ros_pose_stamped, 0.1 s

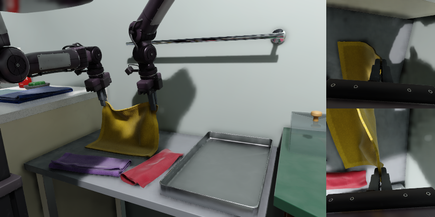R 542 13 882, 22 -1 -98, 98 0 22, 3. L 541 259 882, 22 0 -97, 97 -1 22, 3. Base. Camera -257 -432 1104, 86 44 -25, 44 -90 -4
right_pose: {position: {x: 0.5423, y: 0.0134, z: 0.8815}, orientation: {x: 0.704, y: 0.701, z: 0.076, w: 0.080}}
right_gripper: {position: 0.0031}
left_pose: {position: {x: 0.5407, y: 0.2590, z: 0.8820}, orientation: {x: 0.705, y: 0.700, z: 0.080, w: 0.079}}
left_gripper: {position: 0.0029}
base: {forward: 0.0000, left: 0.0000, turn_left: 0.000}

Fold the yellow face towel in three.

right_pose: {position: {x: 0.5513, y: 0.0102, z: 0.8684}, orientation: {x: 0.702, y: 0.699, z: 0.095, w: 0.097}}
right_gripper: {position: 0.0040}
left_pose: {position: {x: 0.5474, y: 0.2603, z: 0.8687}, orientation: {x: 0.703, y: 0.698, z: 0.096, w: 0.094}}
left_gripper: {position: 0.0034}
base: {forward: 0.0001, left: 0.0000, turn_left: 0.000}
